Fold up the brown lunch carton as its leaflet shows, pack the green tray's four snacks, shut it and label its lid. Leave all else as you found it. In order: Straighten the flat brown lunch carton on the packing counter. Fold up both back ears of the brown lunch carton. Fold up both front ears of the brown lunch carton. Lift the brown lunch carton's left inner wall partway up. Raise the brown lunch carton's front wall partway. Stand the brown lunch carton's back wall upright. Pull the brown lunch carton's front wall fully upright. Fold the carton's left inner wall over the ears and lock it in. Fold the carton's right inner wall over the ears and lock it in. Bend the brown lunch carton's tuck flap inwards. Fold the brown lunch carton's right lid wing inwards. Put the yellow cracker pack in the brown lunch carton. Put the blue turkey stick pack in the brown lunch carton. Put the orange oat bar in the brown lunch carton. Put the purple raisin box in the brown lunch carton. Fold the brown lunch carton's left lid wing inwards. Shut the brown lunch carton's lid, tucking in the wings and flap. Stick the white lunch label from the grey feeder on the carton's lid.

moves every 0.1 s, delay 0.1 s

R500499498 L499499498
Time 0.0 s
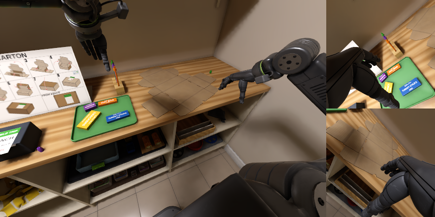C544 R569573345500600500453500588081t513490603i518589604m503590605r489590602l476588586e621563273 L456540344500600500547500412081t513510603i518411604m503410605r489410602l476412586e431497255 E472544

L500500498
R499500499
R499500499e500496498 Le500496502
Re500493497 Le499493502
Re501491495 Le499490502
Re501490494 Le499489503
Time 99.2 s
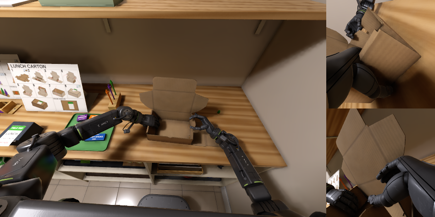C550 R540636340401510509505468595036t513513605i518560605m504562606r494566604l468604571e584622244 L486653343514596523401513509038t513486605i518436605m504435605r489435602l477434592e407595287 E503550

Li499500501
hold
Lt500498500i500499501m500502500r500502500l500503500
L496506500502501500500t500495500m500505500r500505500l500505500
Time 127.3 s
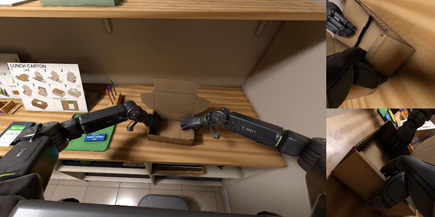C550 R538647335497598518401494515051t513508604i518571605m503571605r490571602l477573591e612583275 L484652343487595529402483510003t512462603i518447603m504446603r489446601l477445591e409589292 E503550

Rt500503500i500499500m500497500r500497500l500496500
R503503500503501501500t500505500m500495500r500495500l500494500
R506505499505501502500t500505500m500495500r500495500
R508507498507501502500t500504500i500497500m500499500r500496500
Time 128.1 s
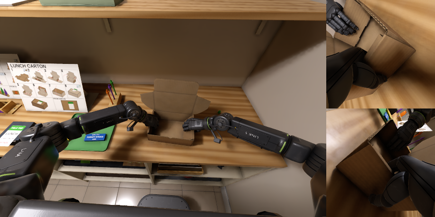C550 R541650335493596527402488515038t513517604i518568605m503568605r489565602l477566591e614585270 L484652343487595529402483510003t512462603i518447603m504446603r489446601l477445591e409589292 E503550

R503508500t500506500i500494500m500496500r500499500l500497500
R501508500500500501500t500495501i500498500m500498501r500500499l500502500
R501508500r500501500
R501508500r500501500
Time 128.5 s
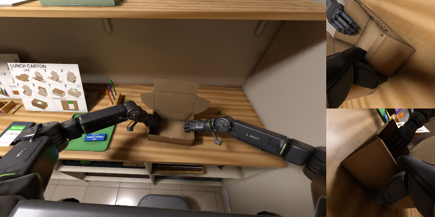C550 R541652335490596528402486515033t513519604i518565605m503565605r489565602l476564591e614586269 L484652343487595529402483510003t512462603i518447603m504446603r489446601l477445591e410589292 E503550

R500509500
R500509500i499498500
R500510500
R500511500m500498499
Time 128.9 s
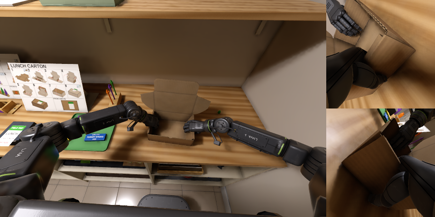C550 R541653335490596527402486515038t513515604i517565605m503565606r489566602l476566591e613587270 L484652343487595529402483510003t512462603i517447603m504446603r489446601l477445591e410590293 E503550

R500512500i500498500
hold
hold
hold
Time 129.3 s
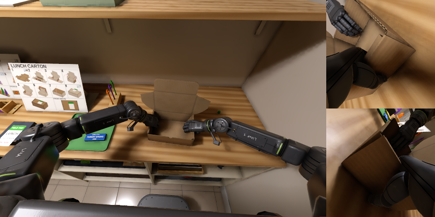C550 R541654335490596527402486515037t513514604i517564605m503564605r489566602l476566591e613587271 L484652343487595529402484509003t512462603i517447603m504446603r489446601l477445591e410590293 E503550

R503506500501500498500t500505500m500495500r500495500l500494500
R505501499501500496500i501500500m500496500
R505497499500500494500m500501500r500495500l500494500
R506495499500500493500t500504500i500499500r501500500l501494500
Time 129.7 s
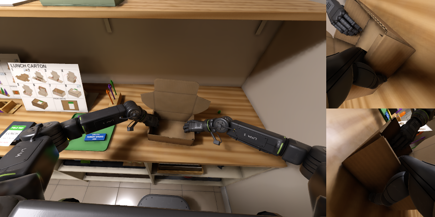C550 R541653335494596526402489515034t513519605i518566606m503565606r489563602l476561591e613586271 L484652343487595529402484510003t512462603i517447603m504446603r489446601l477445591e410589292 E503550

R506494500500500493500t500504500i500499500r500499500l501497500
R506493500t500504500i500499500r500499500l501500500
R506495499500500497500t500504500i500499500m500499500
R505497499500500499500t500504500i500499500m500499500
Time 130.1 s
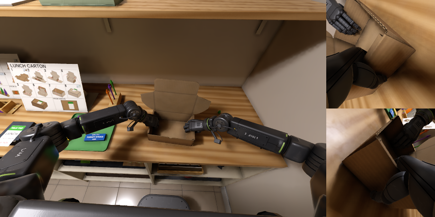C550 R543651334500597526401496515032t513523605i518568606m503567606r489565603l477561592e614584271 L484652343487595529402484510003t512462603i517447603m504446603r489446601l477445591e410589292 E503550

R505498499500500502500i500500499m500499500r500498499
R505499500501500506500t499503500r500498499l499500500
R505499500501501508500t499504500i499500500r500499499
R504499500502501509500m500499499l500499500
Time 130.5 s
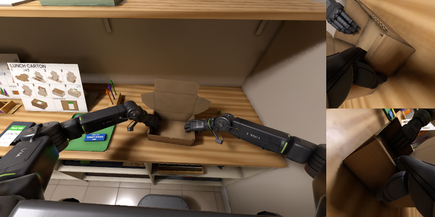C550 R543651334495596527401491514030t513527605i518570605m503569606r489567602l477563592e615584270 L484652343487595529402484510003t512462603i517447603m504446603r489446601l477445591e410589292 E503550

R504499500502501508500t500504500r500499500l500499500
R503500500501500507500t500504500i501500500r500499500
R502500500500500502500i501500500m500499500r500499500l500499500
R501500500499501496500t500504500r500499500
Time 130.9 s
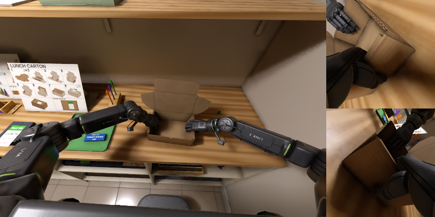C550 R544651334488595528402483514026t512531605i518570606m503569605r489568603l477565591e615586268 L484652343487595529402484510003t512462603i517447603m504446603r489446601l477445591e409589292 E503550

R501500500499501493500t500504500m500499500
R501500500500501494500m500499500
R501501500500501496500t500503500r500500499l500501500
Rt502516493i499491499m500494499r500497499
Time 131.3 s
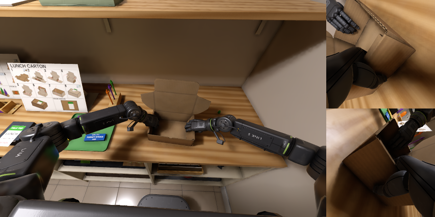C550 R544651334495596527402490515024t513534605i518571606m503570606r489569602l477566591e615584269 L484652343487595529402484510003t512462603i517447603m504446603r489446601l477445591e410589292 E503550

Rt505531481i499480497m500489497r501495499
Rt507539470i499473494m501484496r501493499l500498500
Rt507537471r501492499l500496500
Rt507536473i499473494l500495500
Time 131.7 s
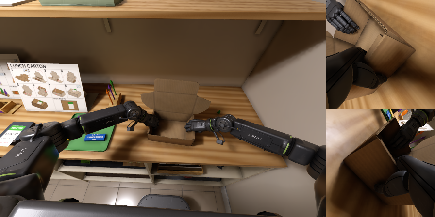C550 R544651334495596527402491515016t513539603i518568605m504568605r490567602l477566591e615584269 L484652343487595529402483510003t512462603i517447603m504446603r489446601l477445591e409589292 E503550

Ri499476494r500493500l500497500
Rt506534474i500480495m500490498r500494500l500500501
Rt506536473i500482495m500491498r500494500l500496500
R498499500499500498500r500494499l500497500
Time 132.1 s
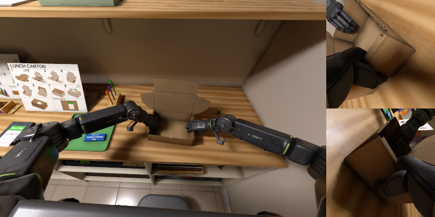C550 R544651334496596527402491516007t513541602i518560604m504561604r490562602l477563592e615584269 L484652343487595529402483510003t512462603i517447603m504446603r489446601l477445591e409589292 E503550

R498499500499499495500t506536473i499483495m500492498r500494499l500498500e498495507
Rr500494499
R497498500500500497500t506536473i499484496m500493499l500497500
R497498500500500502500
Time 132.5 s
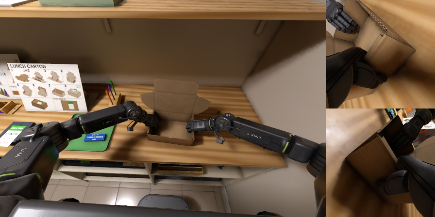C550 R545651334500596526401496515003t513543602i517558604m503559604r489560602l477561592e614583271 L484652343487595529402483510003t512462603i517447603m504446603r489446601l477445591e409589292 E503550

R498499500501500507500i500484495r500494499
R498499500501500510500m500492498l500499500
R499499500502500511500t507536472m500493498l501500500
R499499500502501511500t507537471l501499500
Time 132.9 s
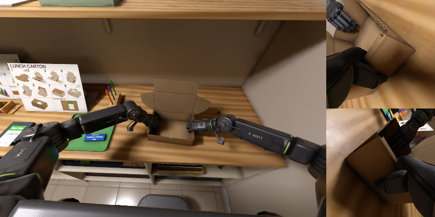C550 R544651334492596527402488515004t513541603i518557604m503558604r489559602l477561592e615584269 L484652343487595529402483510003t512462603i517447603m504446603r489446601l477445591e409589292 E503550

R499499500502501511500r501496499l500497500
Ri499487496m500495498r500498499l500497500
R500499500501500503500
R499499500500500499500
